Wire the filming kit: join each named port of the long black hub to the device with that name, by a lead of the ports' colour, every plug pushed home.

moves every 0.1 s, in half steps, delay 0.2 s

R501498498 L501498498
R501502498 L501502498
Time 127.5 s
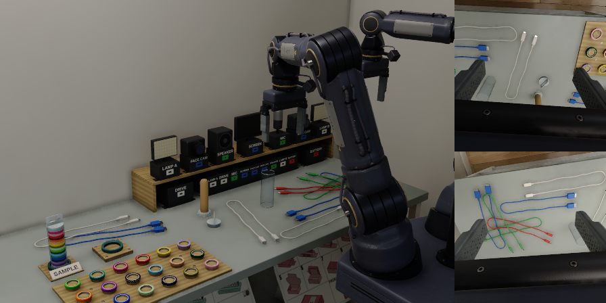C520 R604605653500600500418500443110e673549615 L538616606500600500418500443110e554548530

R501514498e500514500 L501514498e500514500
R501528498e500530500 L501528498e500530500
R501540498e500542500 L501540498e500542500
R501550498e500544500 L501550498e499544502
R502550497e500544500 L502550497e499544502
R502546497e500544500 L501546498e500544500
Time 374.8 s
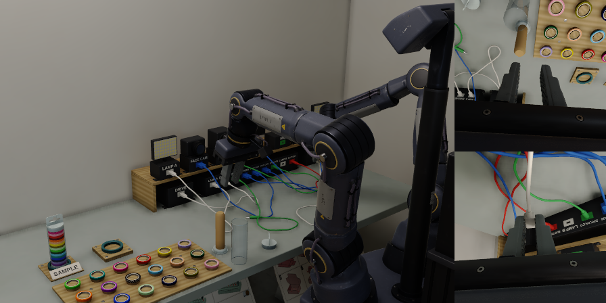C520 R577670712491582556401500483011e641587643 L502639583482595525420500440025e556585503

R444530585502450501500
R453548572499460502500
R465562551499472502500
R476570532501484503500
R485560514502492501500
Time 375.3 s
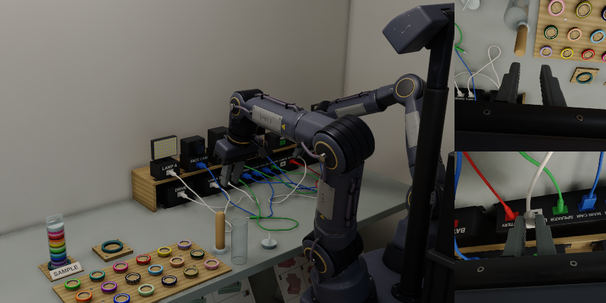C520 R563678736468582547418500443011e638602662 L502639583482595525420500440025e556585503

R494542505
R497520501
R499508497
hold
hold
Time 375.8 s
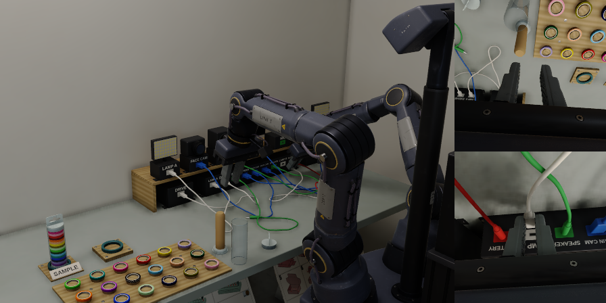C520 R560689739465582546421500439011e635607666 L502639583482595525420500440025e556585502

hold
R499496502
R495496507501500503500
R494496508
R495496507503500502500
R494494505
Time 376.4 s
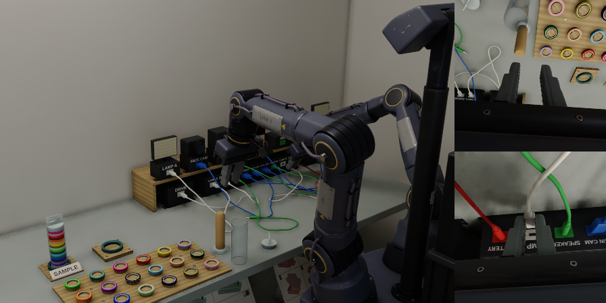C520 R560689740464581546421499439011e635608667 L502639583482595525420500440025e556585503

R494494505503500502500
R493496507
R493498507
R493498507
R495498507
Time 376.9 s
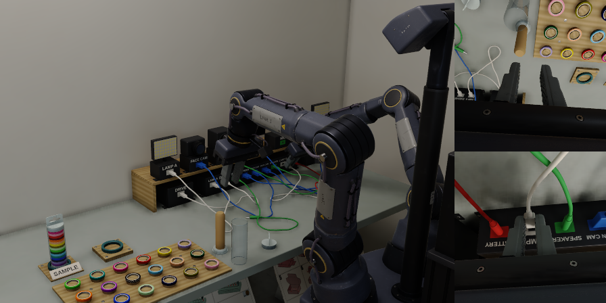C520 R558688742463580547421500439011e634609668 L502639583482595525420500440025e556585503

R494498508
R493498510
R492498512
R492498512
R492498512
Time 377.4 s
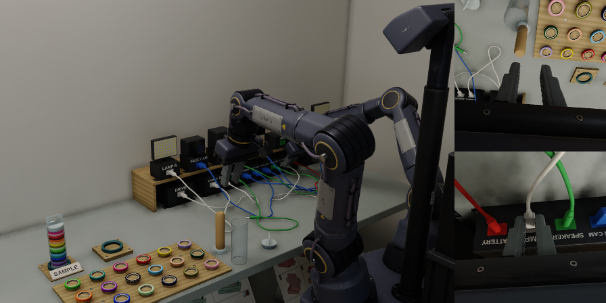C520 R557688744463580547421500439011e632611669 L502639582482595525420500440025e556585503

R490500515
hold
R490500515
hold
hold
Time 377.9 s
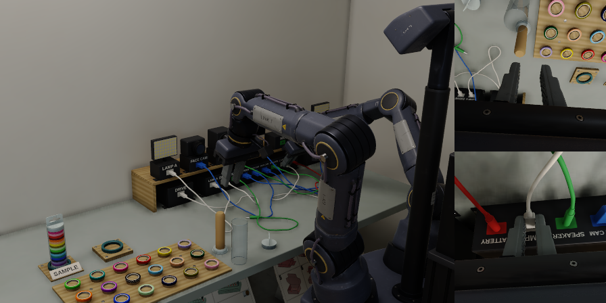C520 R556688744464581546421500439011e632612669 L502639582482595525420500440025e556585503

R493500510
R495500507
R499500502
R501500498
hold
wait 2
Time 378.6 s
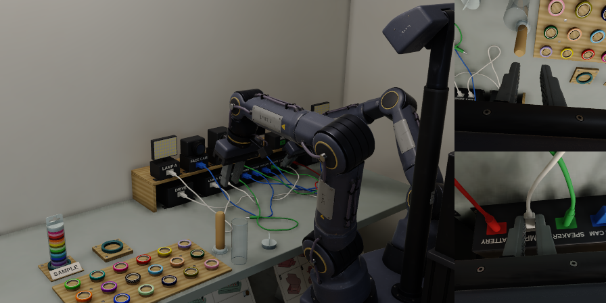C520 R556688744463580547421500439011e633610669 L502639583482595525420500440025e556585503

R501498498500500500513
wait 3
R501498498
hold
R505494493
R510484485
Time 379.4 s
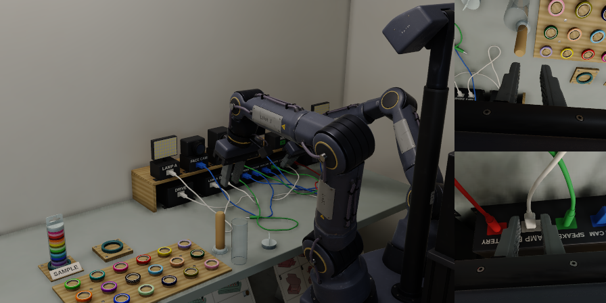C520 R557688744463580547421500439024e633610668 L502639583482595525420500440025e556585503

R521470473502504501500
R532458457500512500500
R539458444500526500507e508440442
R540468438498544499500e488438433
R538486441498558499500e464450436
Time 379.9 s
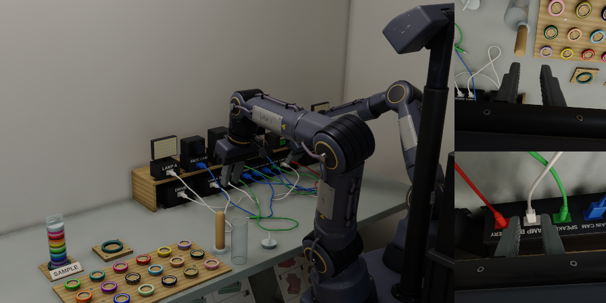C520 R563681735467580551416500446024e636600660 L502639583482595525420500440025e556585503

R534496448498566499500e450466446
R531504451500570500500e447482456
R530506453500572500500
R531508451500570500500
R530506450497570501500
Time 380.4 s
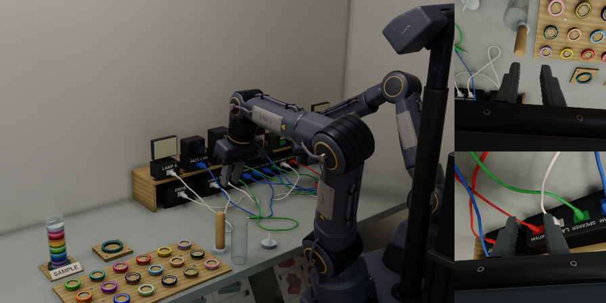C520 R571680722500580560400499502031e625592646 L502639582482595525420500440025e556586503

R529508447497572501500
R528506449500570500500
R528506449500568500500
R529508447497570501500
R529508447497570501500
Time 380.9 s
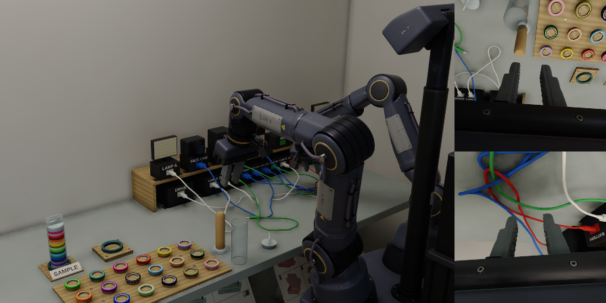C520 R579682709535581548420499560031e613593643 L502639583482595525420500440025e556586503

R528508449499568502500
R528506449500568500500
R528506446500570500500
R526508445499570502500e494510513
R528506446499570502500e501508516
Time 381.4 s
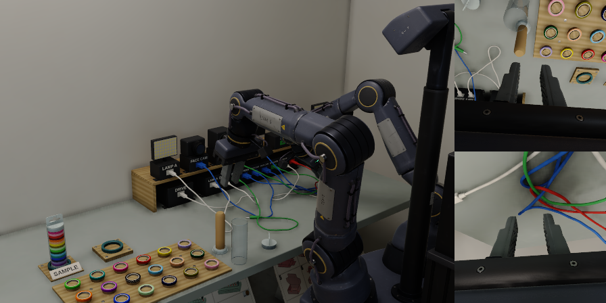C520 R586684695556581518471499596031e606597643 L502639582482595525420500440025e556586503

R526506448499568502500e505504513
R525508447499568502500
R523506450499566502500
R522506454500560500500
R516504463500548500500e505494493
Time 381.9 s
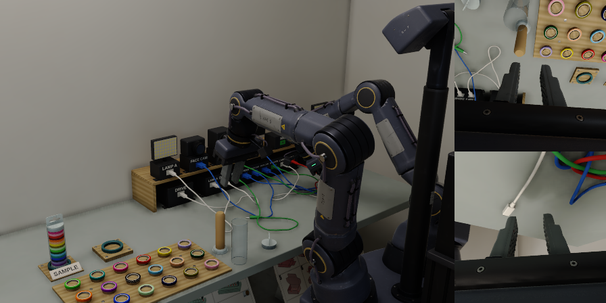C520 R592686681554582482532500595031e608597646 L502639582482595525420500440025e556585503

R512502472500534500500e493494485
R506500485500520500500e490496486
Re495500494
hold
R503500499
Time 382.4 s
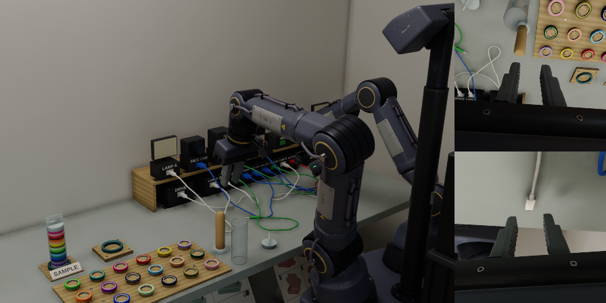C520 R594687675547582468557500582031e608596643 L502639582482595525420500440025e556585503

hold
R505504496
R512512494e496498495
R518524491499500502500e488500492
R521536488e481504489
R520538489e477508491
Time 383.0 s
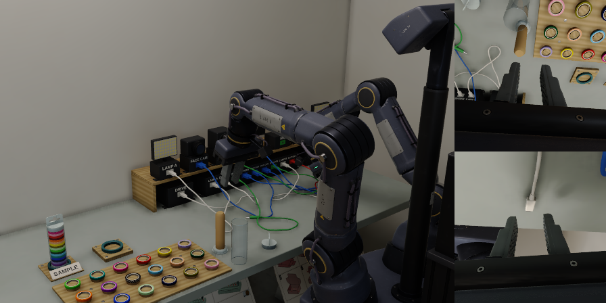C520 R596689675547582468557500582031e607596643 L502639583482595525420500440025e556585503

R513532492e477508494
R508522496e485508497
hold
R501502498
R501500498
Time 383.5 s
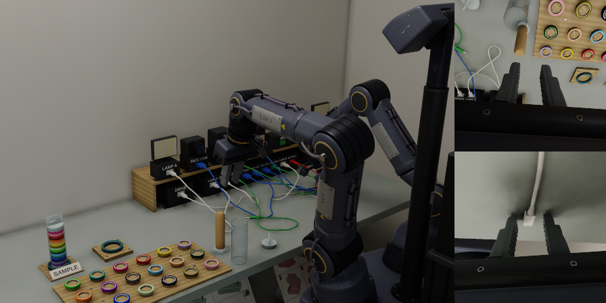C520 R599697673547582467557501582031e603598641 L502639582482595525420500440025e556586503

R501500498500500500468
hold
hold
hold
hold
hold
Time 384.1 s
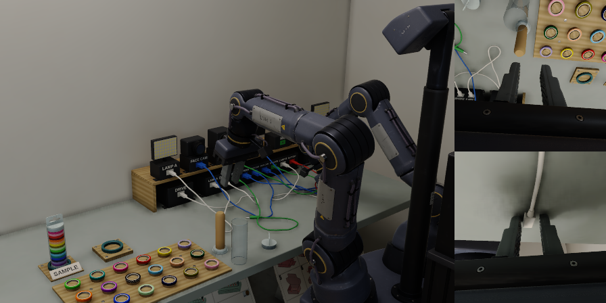C520 R599697673547582468557500582012e603598641 L502639583482595525420500440025e556586503

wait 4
R503486499
R504468501501496503500
R509444508506484509500
R516428516510472517500
R522426525513458526500
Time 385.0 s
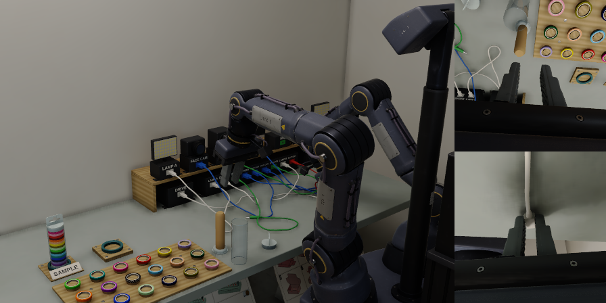C520 R599692673547583469555501584012e607594638 L502639583482595525420500440025e556586503

R527432531513448534500
R532440539511442534500
R536446547506438531500
R542460556501436523500
R548470565500432517500
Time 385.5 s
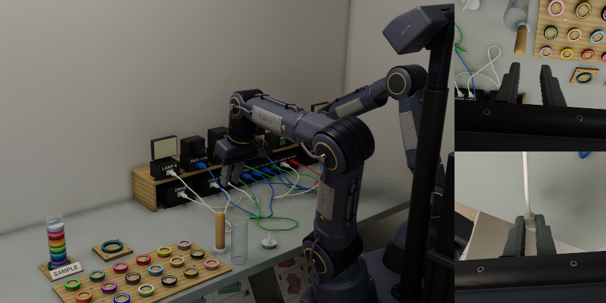C520 R606675681530595495514500599012e633582630 L502639582482595525420500440025e556586503

R552480572499430509500
R553488578501430503500
R549492580500430500500
R544492581500428500500
R531494585500428500500
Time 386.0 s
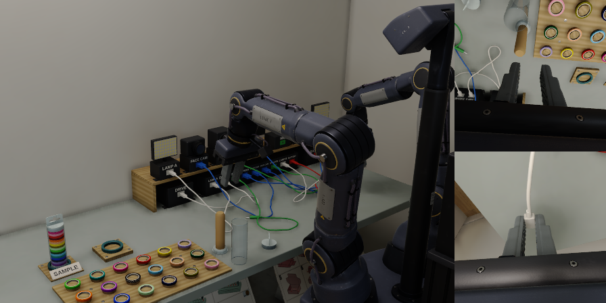C520 R618669699518598509454500589012e644582632 L502639583482595525420500440025e556586503

R514496585502430501500
R497496588503428499500
R485496589503428499500
R476498591500428500500
R474498594500428500500
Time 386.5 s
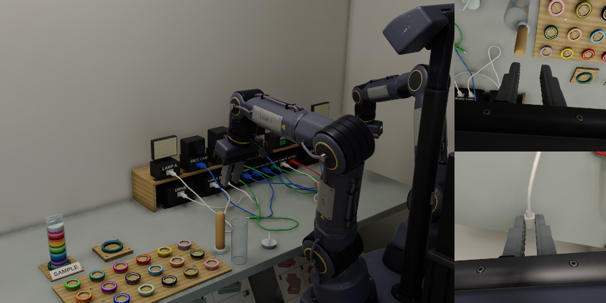C520 R622668722509598518410500544012e642587643 L502639583482595525420500440025e556586503

R473498591503430499500
R473498588506430502500
R474496584517432504500
R476496581528436509500
R477494572539442515500
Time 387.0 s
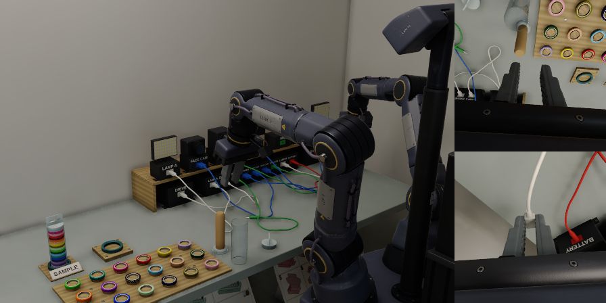C520 R615668746496597522402500482012e639600660 L502639583482595525420500440025e556586503

R477494565542452520500
R469494566535464519500
R461496568526476515500
R462500554513486509500
R472498534
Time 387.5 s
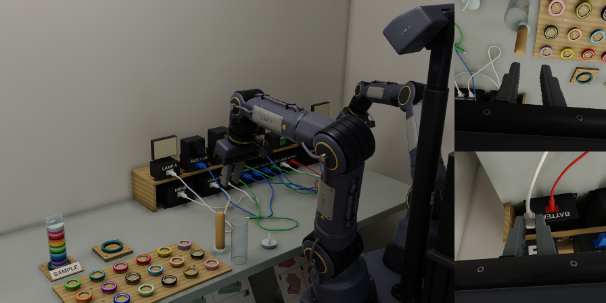C520 R608667766469585543419500442012e645607667 L502639582482595525420500440025e556586503

R487496515
hold
R499498497502500501500
hold
hold
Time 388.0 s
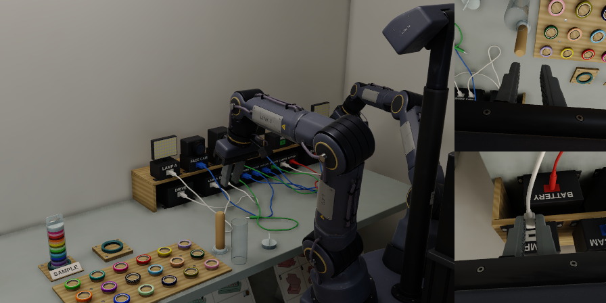C520 R604667773465582545421500439012e643612670 L502639583482595525420500440025e556586502

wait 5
R498496499
R497494501
R495494504
R495494507
R495494507
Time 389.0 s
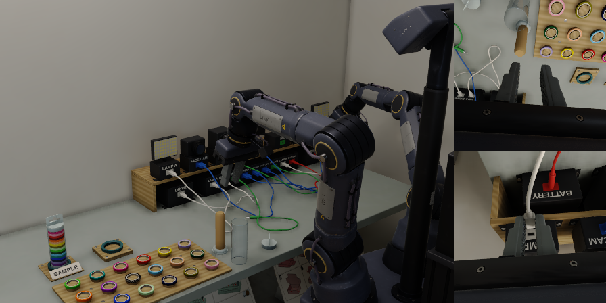C520 R603667773465582545421500439012e642612671 L502639583482595525420500440025e556586503

R495494507502502501500
R494496505
R494496505
R494496505
R494496508
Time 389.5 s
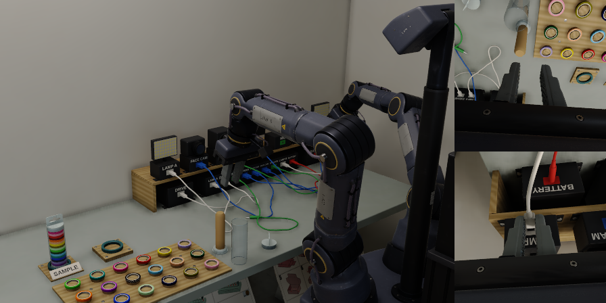C520 R601666775465582546421500439012e641615672 L502639583482595525420500440025e556586503

R494498508
R493498507
R490498510
R489498512
R488498514
